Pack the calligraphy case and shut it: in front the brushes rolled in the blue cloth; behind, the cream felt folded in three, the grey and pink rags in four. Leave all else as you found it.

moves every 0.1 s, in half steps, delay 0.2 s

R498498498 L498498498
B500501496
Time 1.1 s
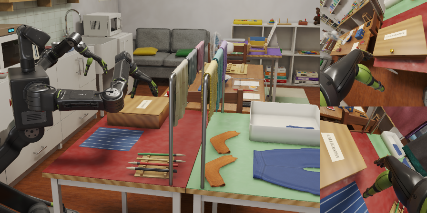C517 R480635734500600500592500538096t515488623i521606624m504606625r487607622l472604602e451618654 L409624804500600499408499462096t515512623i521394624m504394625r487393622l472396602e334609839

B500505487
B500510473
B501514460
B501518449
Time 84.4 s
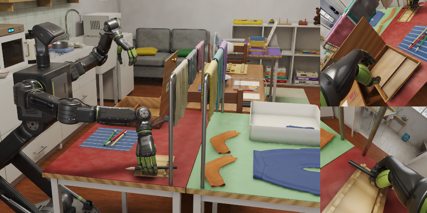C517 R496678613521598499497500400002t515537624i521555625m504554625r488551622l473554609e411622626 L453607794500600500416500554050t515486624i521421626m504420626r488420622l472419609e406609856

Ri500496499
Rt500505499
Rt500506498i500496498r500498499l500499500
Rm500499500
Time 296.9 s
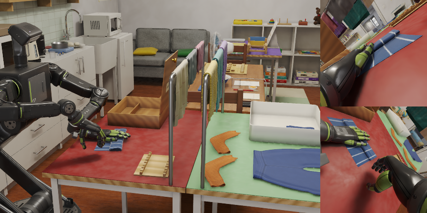C517 R426671658500600500589500546050t515514625i521579626m504580625r488580622l473582609e341615607 L441698703549587493413550505030t555396574i527357597m504346602r482355597l460377585e417651779

Ll500501500
hold
hold
L498500502l501501500
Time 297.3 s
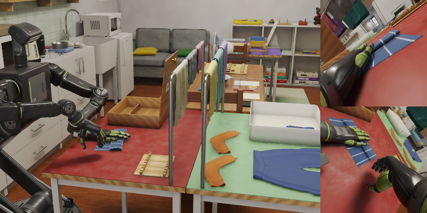C517 R426671658500600500589500546050t515514625i521579626m504580625r488580622l473582609e341615607 L441698703549587493413550505030t555396574i527357597m504346602r482355597l460377586e417651779

hold
L498502502
Ll500499498
L496502501l500498496
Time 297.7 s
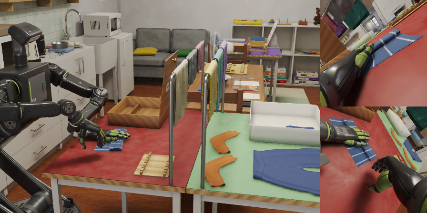C517 R426671658500600500589500546050t515514625i521579626m504580625r488580622l473582609e341615607 L441698703550586493414550506030t555396574i527357597m504346602r482355597l460378587e417651779

L490502500l500501499
L486502502l499497495
L486502502l499497494
L486502502l499498495
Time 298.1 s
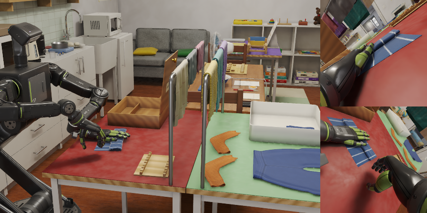C517 R426671658500600500589500546050t515514625i521579626m504580625r488580622l473582609e341615607 L440698703550586493414550506030t555396574i527357597m504346602r482355597l460378586e417651779

L486500502l499496492
L485500504l499496492
L485502504l499496491
L488500502l500500499
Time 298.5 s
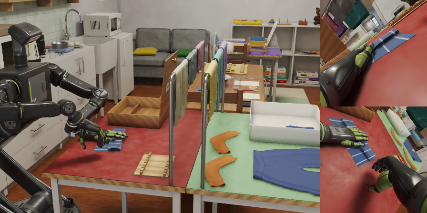C517 R426671658500600500589500546050t515514625i521579626m504580625r488580622l473582609e341615607 L437698703549587493413550506030t555396574i527357597m504346602r482355597l460374582e416652778

L488500502l500502502
L486500502l500502503
L486502502
L486502502500500500500
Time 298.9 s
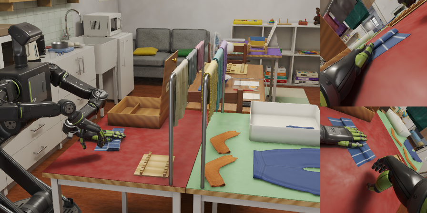C517 R426671658500600500589500546050t515514625i521579626m504580625r488580622l473582609e341615607 L434699703550587493414550505030t555396574i527356597m504346602r482355597l460375583e416653778

L486502502
L486502502l500501500
L485502504i499501501
L485502504i499502501r500501501l500502501
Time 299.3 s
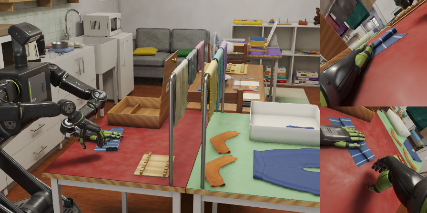C517 R426671658500600500589500546050t515514625i521579626m504580625r488580622l473582609e341615607 L432699703550586493414550505030t555396574i527356596m504346602r482354597l460375583e415654777

L488502502l500501500
L489502502l500502501
Ll500502501
Li500501502l499501499
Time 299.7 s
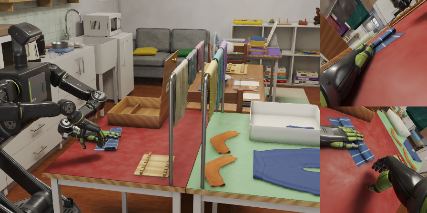C517 R426671658500600500589500546050t515514625i521579626m504580625r488580622l473582609e341615607 L429699703550586493414551505030t555396574i526357596m504346602r482355597l460376584e414655776

Li500501502l499499497
Ll499500497
Ll499499497
Ll499498495
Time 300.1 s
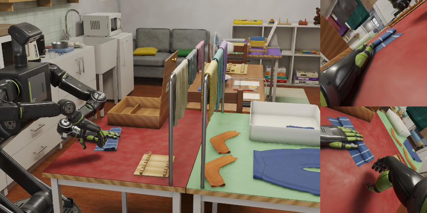C517 R426671658500600500589500546050t515514625i521579626m504580625r488580622l473582609e341615607 L428699703550586493414551506030t555396574i526356596m504346602r482355597l460376584e414655776

Ll500500499
Ll501500501
Lr500501502
Ll500500502
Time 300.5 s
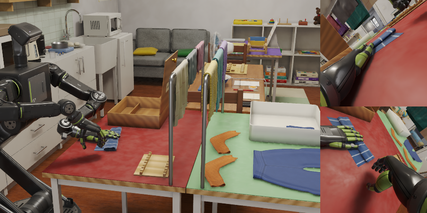C517 R426671658500600500589500546050t515514625i521579626m504580625r488580622l473582609e341615607 L429699703550586493414551505030t555396574i526356596m504346602r482354596l459376581e414655776

Li500502503r501502502l500502503
hold
hold
Li500503503r500502502
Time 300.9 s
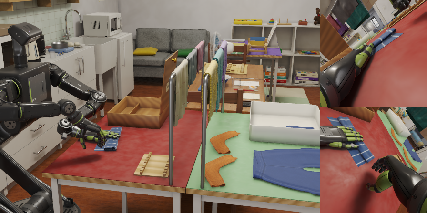C517 R426671658500600500589500546050t515514625i521579626m504580625r488580622l473582609e341615607 L428699703550586493414551505030t555396574i527356596m504346602r483354597l460376584e414655776

Ll500501501
hold
Ll500501501
hold
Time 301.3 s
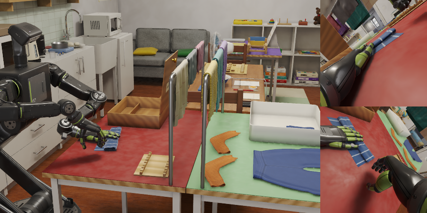C517 R426671658500600500589500546050t515514625i521579626m504580625r488580622l473582609e341615607 L428699703550586493414551505030t555396574i527357597m504346602r483355597l460377585e414655776

Lr499502502
Ll501501501
hold
hold
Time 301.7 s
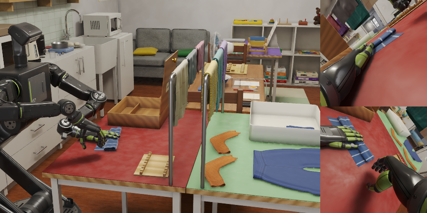C517 R426671658500600500589500546050t515514625i521579626m504580625r488580622l473582609e341615607 L428699703550586493414551506030t555396574i527357597m504346602r483355597l460377585e414655776

Lr500502503l500500501
hold
hold
Lr499502502
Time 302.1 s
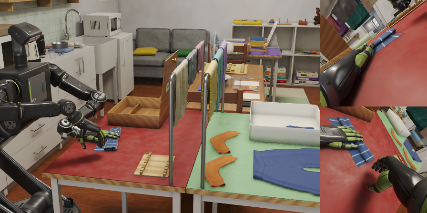C517 R426671658500600500589500546050t515514625i521579626m504580625r488580622l473582609e341615607 L428699703550586493414551506030t555396574i527357597m504346602r482355597l460377585e414655776

hold
hold
Lr500502502
hold
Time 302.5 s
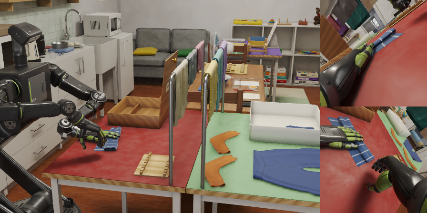C517 R426671658500600500589500546050t515514625i521579626m504580625r488580622l473582609e341615607 L428699703550586493414551506030t555396574i527357597m504346602r482355597l460377585e414655776

Li499502502l499501500
hold
hold
hold
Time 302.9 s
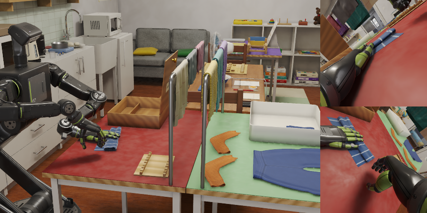C517 R426671658500600500589500546050t515514625i521579626m504580625r488580622l473582609e341615607 L428699703550586493414551506030t555396574i527357597m504346602r482355597l460377585e414655776

Li499502503
Lr500502503l500501501
hold
Ll501500501
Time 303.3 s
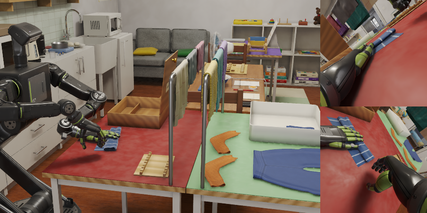C517 R426671658500600500589500546050t515514625i521579626m504580625r488580622l473582609e341615607 L428699703550586493414551506030t555396574i527356597m504346602r482355597l460377585e414655776

Lr500501501
Lr500502502
Li499502502r500503502
hold
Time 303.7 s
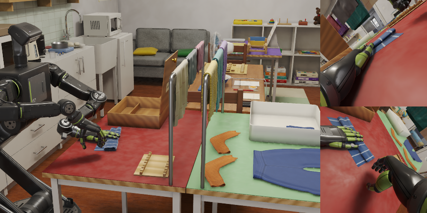C517 R426671658500600500589500546050t515514625i521579626m504580625r488580622l473582609e341615607 L428699703550586493414551506030t555396574i527356597m504346602r482355597l460377585e414655776

hold
Lr501504504
Lr501502503l500501501
hold
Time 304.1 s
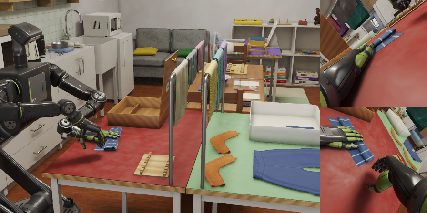C517 R426671658500600500589500546050t515514625i521579626m504580625r488580622l473582609e341615607 L428699703550586493414551506030t555396574i526357597m504346602r482355597l460377585e414655776

L498502502
L491502503
L488502502i500502502r500503503
L486502502l500501500
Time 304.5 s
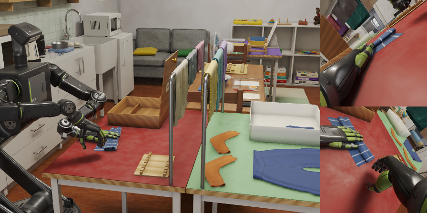C517 R426671658500600500589500546050t515514625i521579626m504580625r488580622l473582609e341615607 L428699703550586493414551505030t555396574i526357597m504346602r483355597l460377585e414655776

L485504504
L485504504
L486502502
L486502502r499502503
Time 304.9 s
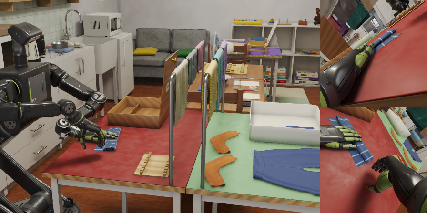C517 R426671658500600500589500546050t515514625i521579626m504580625r488580622l473582609e341615607 L426699703551586493414551505030t555396574i527357597m504346602r483355597l460377584e413656775

L485502504r499502503l500501502
L485504504
L486504502l499501502
L486502502
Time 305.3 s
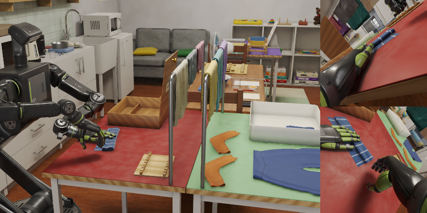C517 R426671658500600500589500546050t515514625i521579626m504580625r488580622l473582609e341615607 L423698704551586493414551506030t555396574i527356596m504346602r482355598l460377585e413657774

L485502504
L485504504r500502502
L486502502r500503503
L486502502
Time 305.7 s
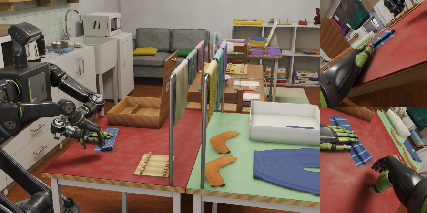C517 R426671658500600500589500546050t515514625i521579626m504580625r488580622l473582609e341615607 L420698704551586493414551506030t555396574i527357597m504346602r482354597l460378586e412659773

L488502502i500501501l500501501
Ll501501501
Li500500501r500503503
Lm500501501
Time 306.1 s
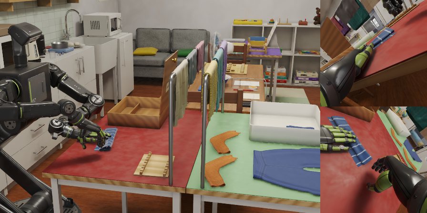C517 R426671658500600500589500546050t515514625i521579626m504580625r488580622l473582609e341615607 L417698704550586493414551506030t555396574i527357597m504346601r482355597l460377585e410661773

Li500501501
Li500500499e485528516
hold
L499502504i500500499
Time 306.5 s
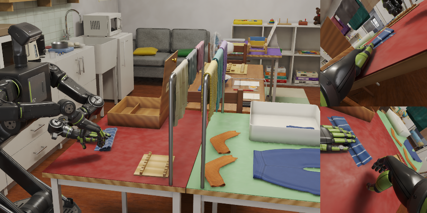C517 R426671658500600500589499546050t515514625i521579626m504580625r488580622l473582609e341615607 L417698703551586493414551506030t555396574i527357598m504346601r482356598l460377585e409663774

Lm500502502
hold
Ll500501500
hold
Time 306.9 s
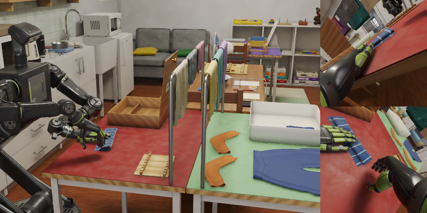C517 R426671658500600500589500546050t515514625i521579626m504580625r488580622l473582609e341615607 L417698704551586493414551506030t555396574i527357597m504346601r482356598l460377585e408664775

Lm500502503r500501502
Ll500500501
hold
hold
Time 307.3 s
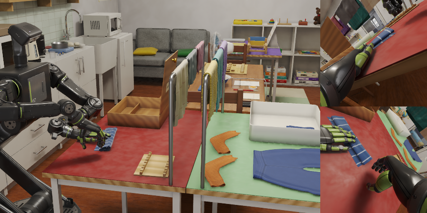C517 R426671658500600500589500546050t515514625i521579626m504580625r488580622l473582609e341615607 L417698704551586493414551506030t555396574i527357597m504346601r482355598l460378585e408664775

hold
Lm500503503r499502502l499501501
Lm500502503
Lm500503503
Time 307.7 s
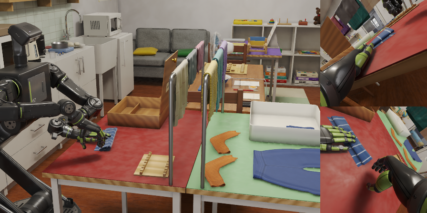C517 R426671658500600500589500546050t515514625i521579626m504580625r488580622l473582609e341615607 L417698704551586493414551506030t555396574i527357596m504346601r482355598l460377585e408664775

Lr500502501
hold
Lr500501501
Ll500500501
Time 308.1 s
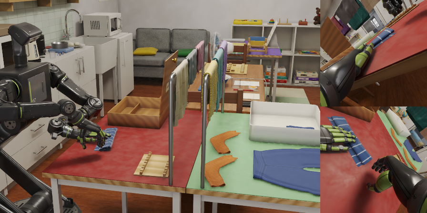C517 R426671658500600500589500546050t515514625i521579626m504580625r488580622l473582609e341615607 L417698704551586493414551506030t555396574i527357597m504346601r482356598l460377585e408664775

Lm500503504r500500501
hold
hold
Lm500503503l501501501
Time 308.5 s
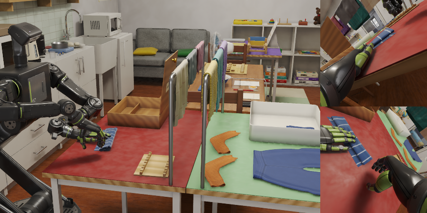C517 R426671658500600500589500546050t515514625i521579626m504580625r488580622l473582609e341615607 L417698704550586493414551506030t555396574i527357596m504346601r482355598l460377585e408664775

Lr500501500
Ll501501500
Lm500504504
hold
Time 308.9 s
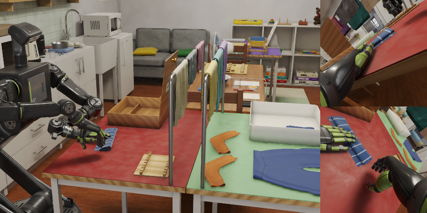C517 R426671658500600500589500546050t515514625i521579626m504580625r488580622l473582609e341615607 L417698704550586493414551506030t555396574i527357596m504346601r482356598l460377585e408664775

hold
Lr500499500
Lm500504505
Ll499501501
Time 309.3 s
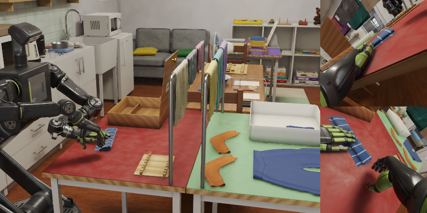C517 R426671658500600500589500546050t515514625i521579626m504580625r488580622l473582609e341615607 L417698704550586493414551506030t555396574i527357596m504346601r482356598l461377585e408664775

hold
hold
Lm500505505
Ll500500502
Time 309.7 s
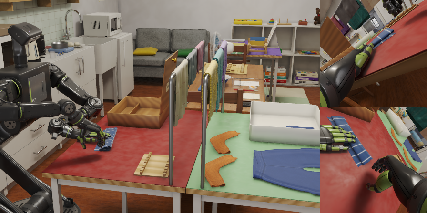C517 R426671658500600500589500546050t515514625i521579626m504580625r488580622l473582609e341615607 L417698704550586493414551506030t555396574i527357596m504346601r482355597l460377585e408664775

hold
hold
hold
hold
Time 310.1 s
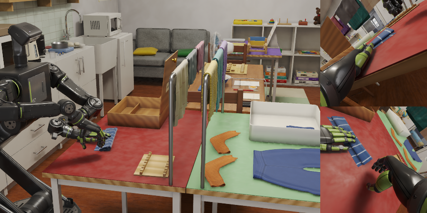C517 R426671658500600500589500546050t515514625i521579626m504580625r488580622l473582609e341615607 L417698704551586493414551506030t555396574i527357597m504346601r482355598l460377585e408664775

Lm500505506
Ll500501500
Ll501500500
hold
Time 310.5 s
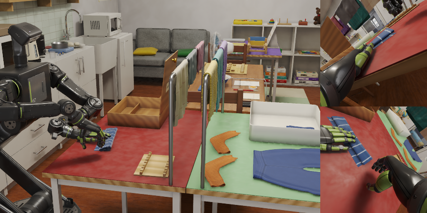C517 R426671658500600500589500546050t515514625i521579626m504580625r488580622l473582609e341615607 L417698704551586493414551506030t555396574i527357597m504346602r482355598l460377585e408664775

L500498502l500500501e495508503
L500490502l500501500e489518508
L502482502e488520510
L506476503l500500499e494510509
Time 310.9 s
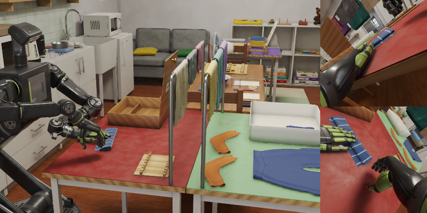C517 R426671658500600500589500546050t515514625i521579626m504580625r488580622l473582609e341615607 L417698704550586493414551505029t555396574i527357597m504348604r482355598l460377586e407666776

L510474504500504502500m499500500
L515478508500510502500m500497496
L522484514500514502500m500496495
L526488516500514502500
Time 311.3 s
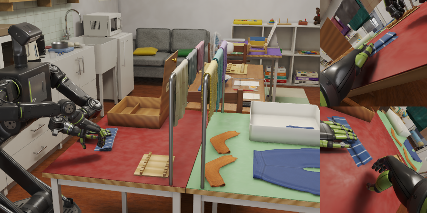C517 R426671658500600500589499546050t515514625i521579626m504580625r488580622l473582609e341615607 L419693704549587492413550507028t555396574i527357597m504351607r482355598l460377585e408666779

L526492514500514502500
L525496506500514502500
L527500498500514502500
L529502495500514500500
